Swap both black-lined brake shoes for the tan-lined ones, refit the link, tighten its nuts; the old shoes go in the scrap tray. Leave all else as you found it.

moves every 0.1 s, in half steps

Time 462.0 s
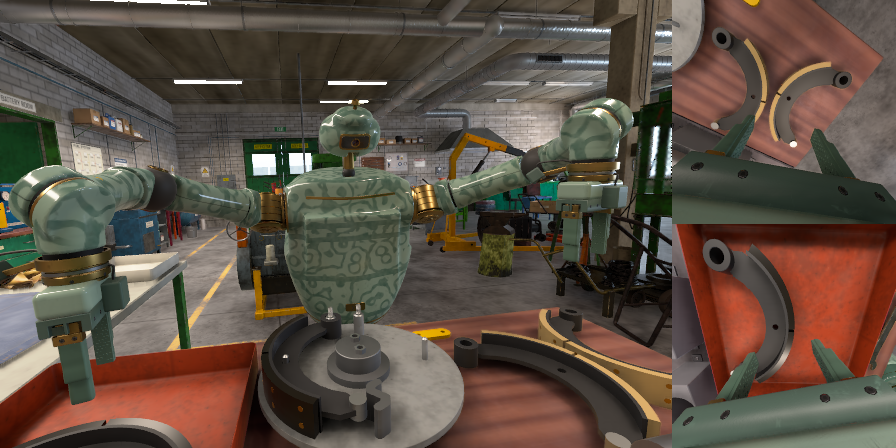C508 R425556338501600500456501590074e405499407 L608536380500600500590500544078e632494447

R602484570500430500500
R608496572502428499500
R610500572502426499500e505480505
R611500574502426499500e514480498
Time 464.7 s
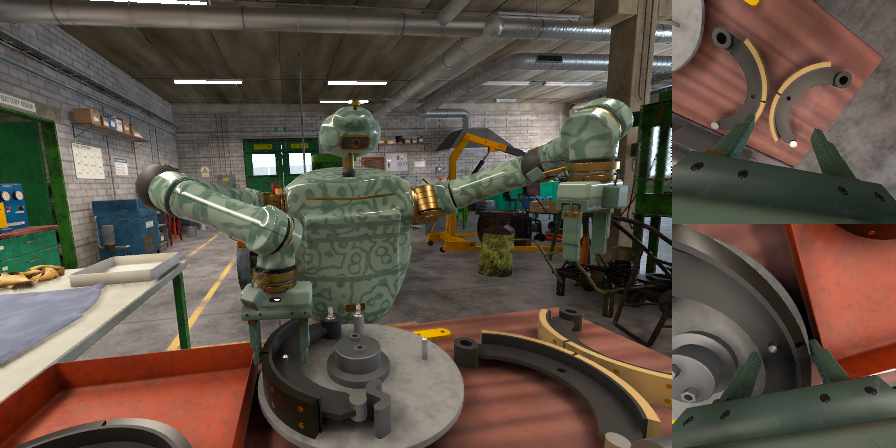C508 R474574369500600500400500498067e414498402 L608536380500600500590500544078e632494447

R499518502
R500514500
R500508500
R501504502
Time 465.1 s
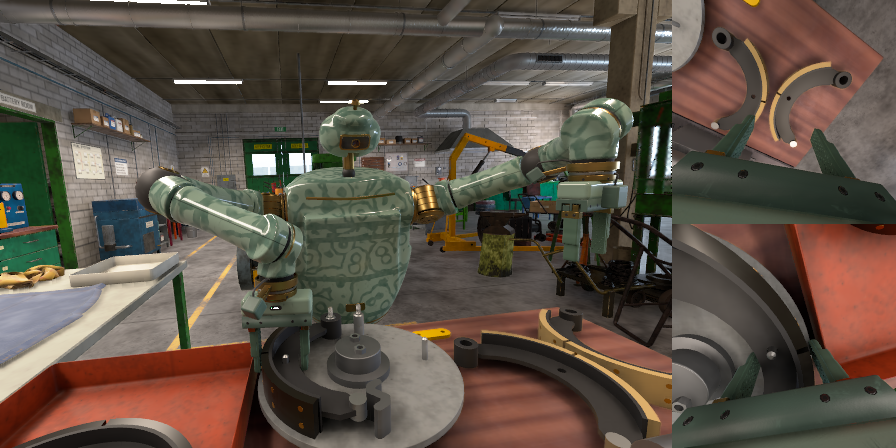C508 R474577369500600500400500498067e414500401 L608536380500600500590500544078e632494447

hold
R498498501500500500460
R498498501500500500460
R500498500500500500490
R500498500500500500490
R500498500500500500490
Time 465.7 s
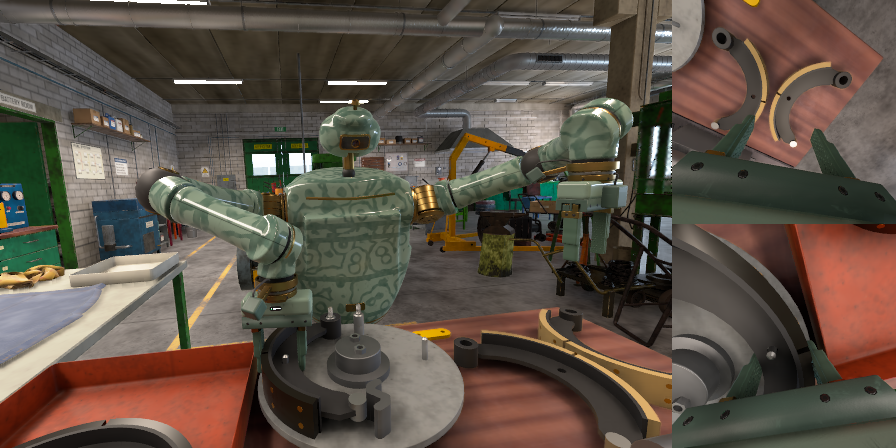C508 R474577369500600500400500498057e414500401 L608536380500600500590500544078e632494447

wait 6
R501496502499500498500
R501492502501500498500
R501488502503500495500
R501482502
R501478502
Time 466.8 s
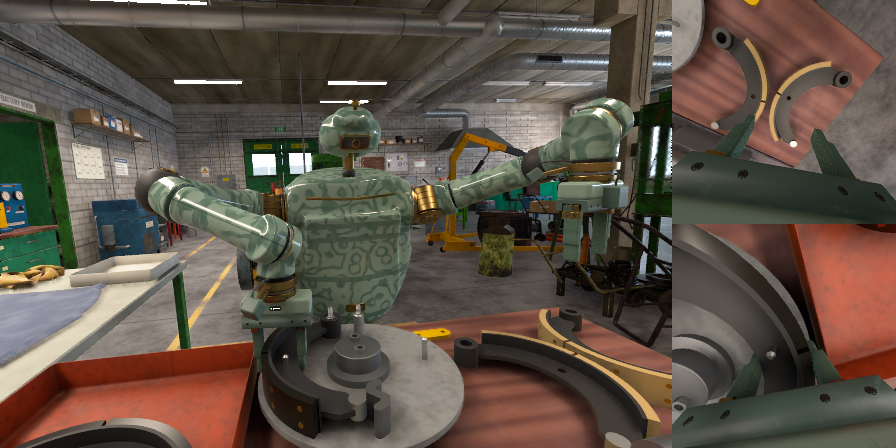C508 R474577369500600501400500498057e413500402 L608536380500600500590500544078e632494447

R502474501
R502472499
R502474499
R501476502
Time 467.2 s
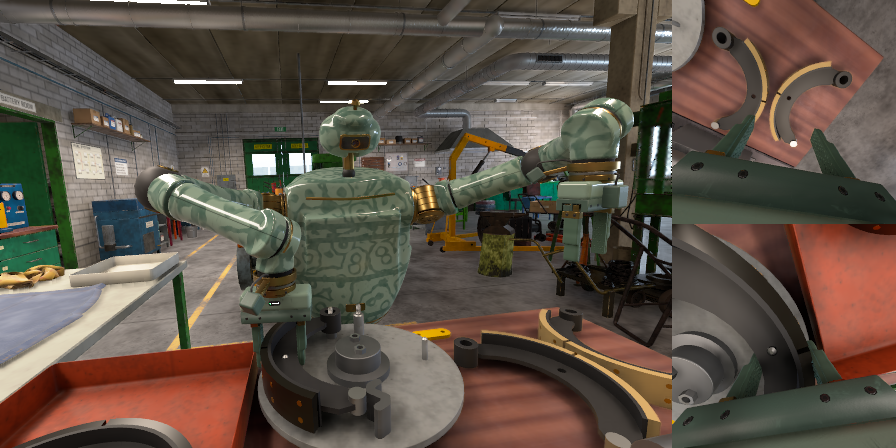C508 R474574369501600502400501498057e413499402 L608536380500600500590500544078e632494447

R501464502
R501464502
R502470501
R501478502
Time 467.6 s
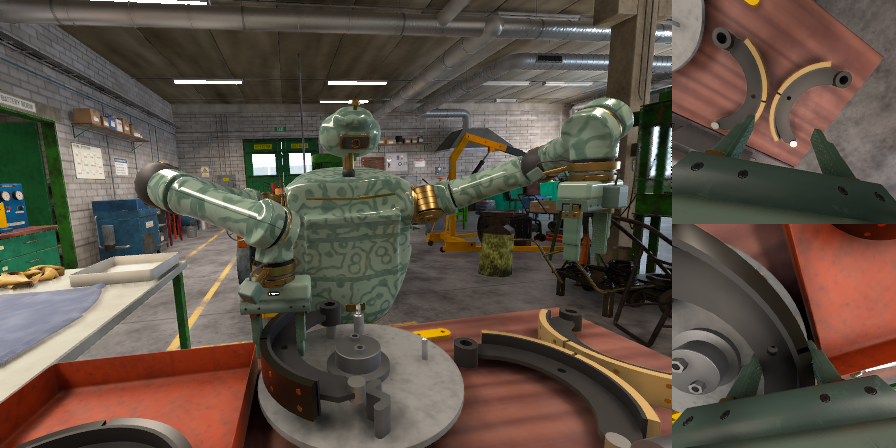C508 R474570369501600501400501498057e413497403 L608536380500600500590500544078e632494447

R501476502499500496500
R501476502
R501476502
R501476502
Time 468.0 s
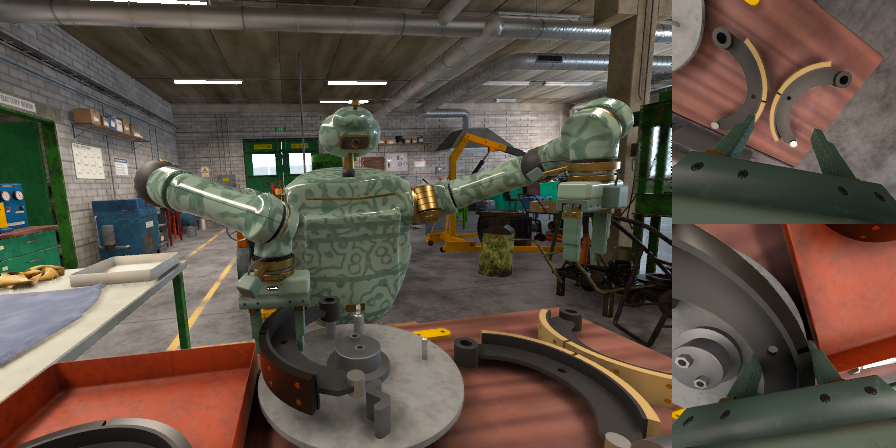C508 R474568369501600502400501498057e413496403 L607536379500600500590500544078e632494447

R502476501499500496500
R502480501
R501484502
R501486504497500497500
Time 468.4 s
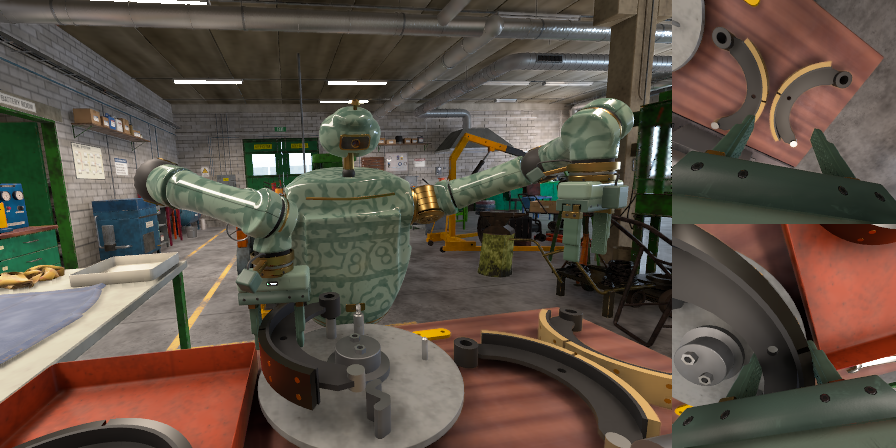C508 R474566369502600502400502498057e413495404 L607536379500600500590500544078e632494447

hold
R501488504499500496500
R501480502
R501468502
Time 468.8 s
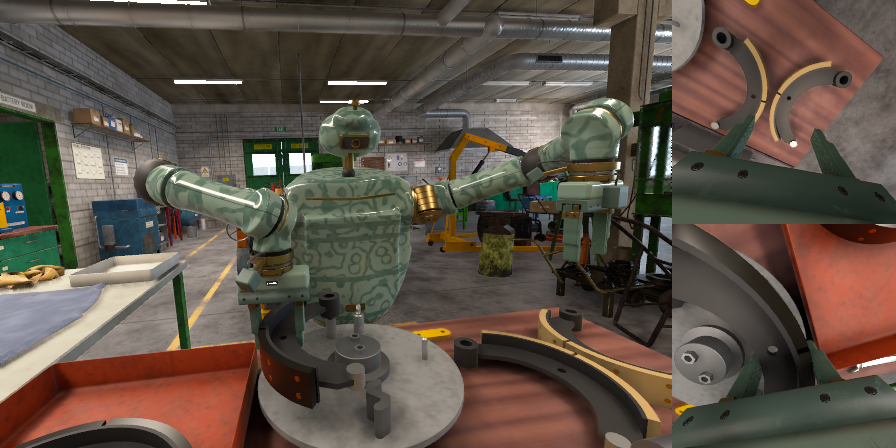C508 R474566369502600501400502498057e412495404 L607536379500600501590500544078e632494447

R501448502
R499426502
R479420499498520499500
R445432494498552499500
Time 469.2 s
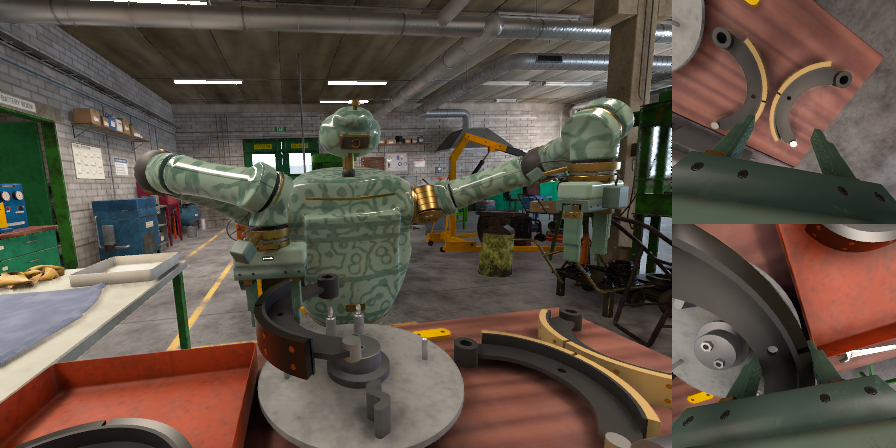C508 R473554369502600501400502503057e411490407 L608536379500600500590500544078e632494447

R413454492498576499500
R398474492499584498500
R397486492500586500500e445510542
R398488492500586500500e451512540
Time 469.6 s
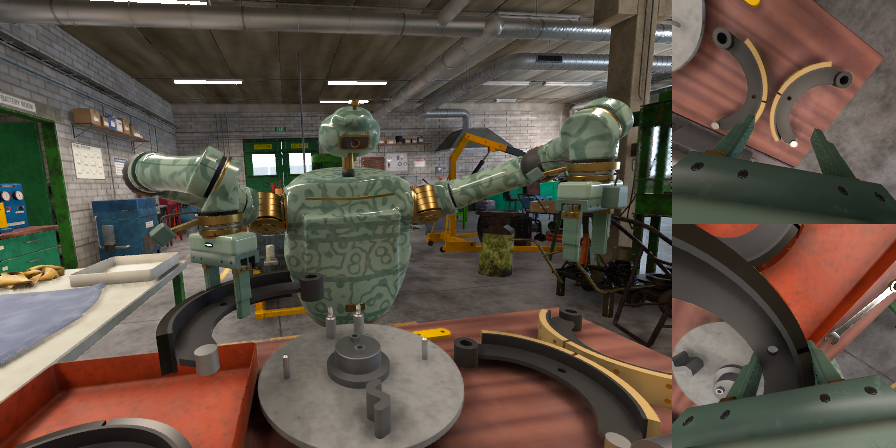C508 R452550367502600501420501560057e399491416 L607536379500600501590500544078e632494447

R398488490498586501500e456512539
R398488490498586501500e455524539
R400500491498584501500e459536532
R409518493498576501500
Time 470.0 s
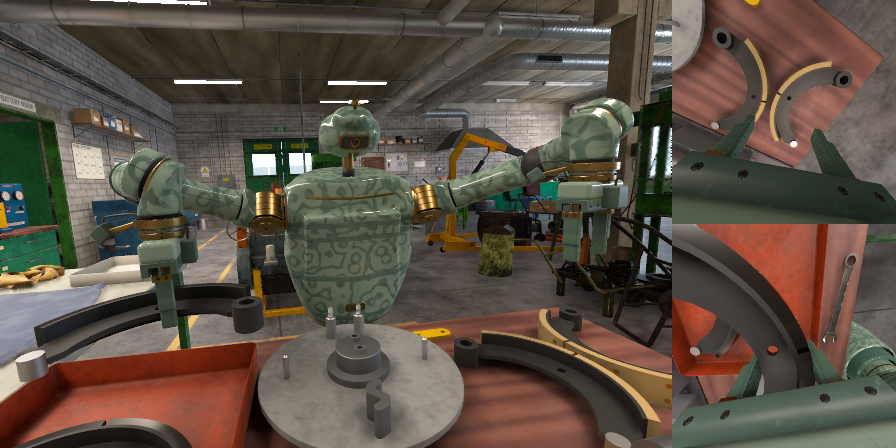C508 R431551364501600501474499597057e389497424 L607536379500600500590500544078e632494447

R433540497498556501500
R467558499499526502500
R494556502
R504536501
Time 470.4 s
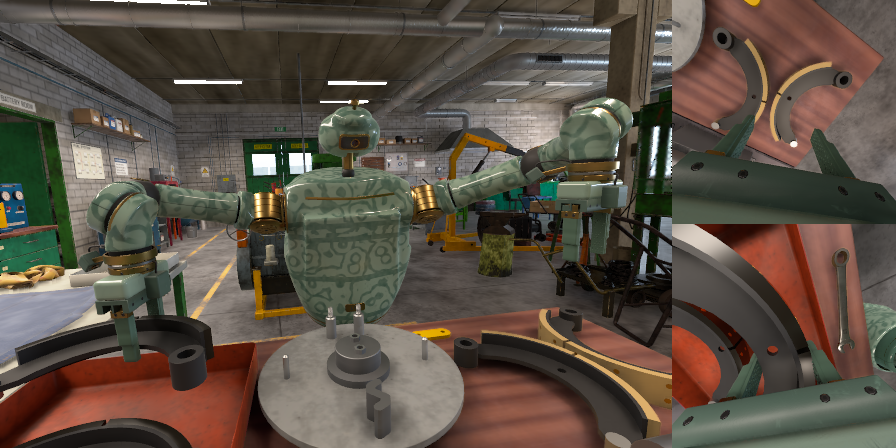C508 R421564364502600503501497600057e385504426 L607536379500600500590500544078e632494447

R502514501
hold
hold
hold
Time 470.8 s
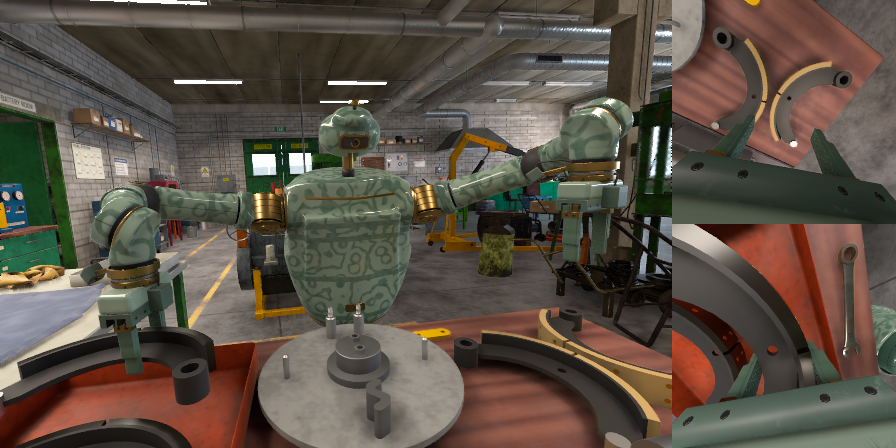C508 R421568364501600502500498600057e385505425 L607536379500600500590500544078e632494447

R502486501496500501500
R502486501494500502500
hold
R501486502497500503500
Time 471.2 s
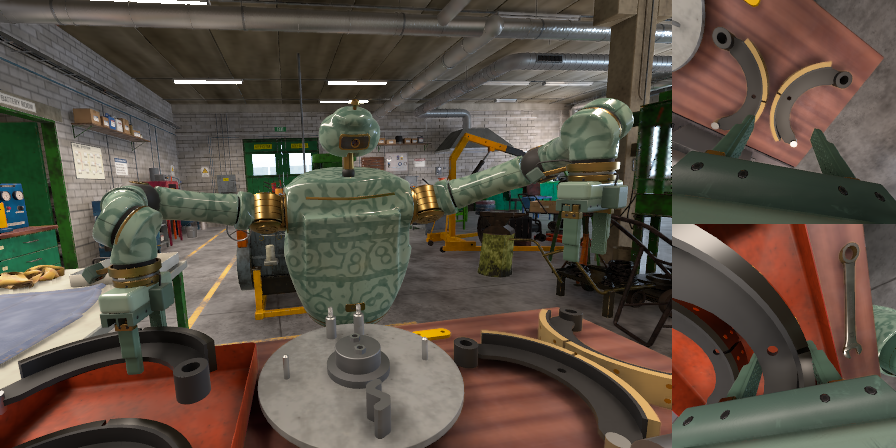C508 R422567364501600501500499600057e385505426 L607536379500600501590500544078e632494447

hold
hold
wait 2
R503484503
hold
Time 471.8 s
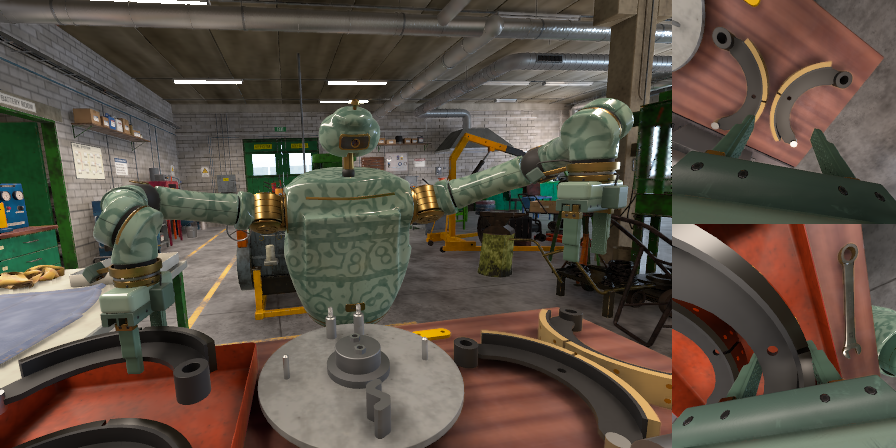C508 R422567364500600502500498600057e385505425 L607536379500600501590500544078e632494447

hold
R501486502496500501500
hold
R501488502
R501500502
R501514502494500502500
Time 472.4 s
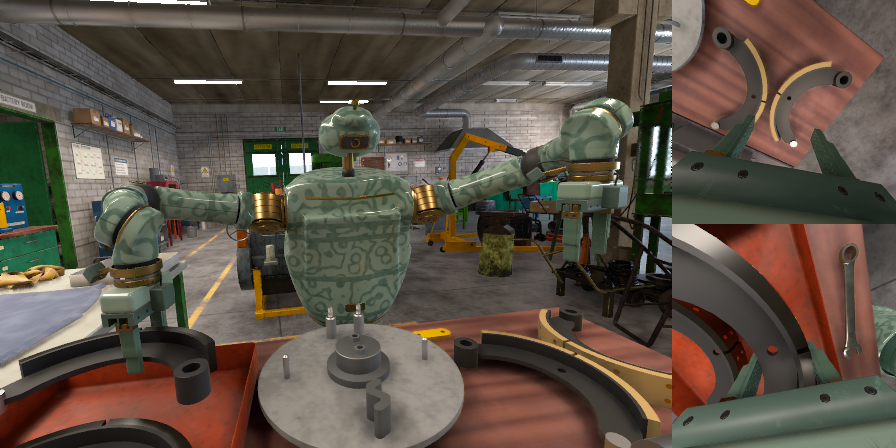C508 R422568364500600501500499600057e385505425 L607536379500600500590500544078e632494447

R501534502
R501548504
R501546504
R501534502
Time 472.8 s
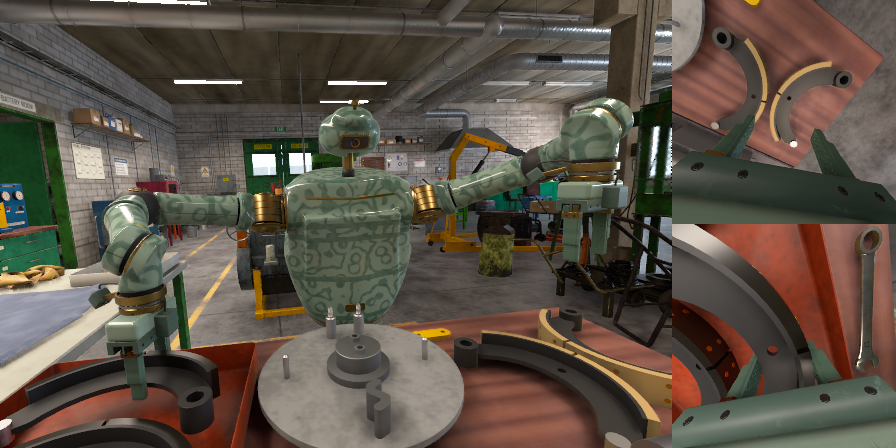C508 R422580364500600500500500600057e385510424 L607536379500600501590500544078e632494447

R501518502
R501508504
R501502502
R501500502
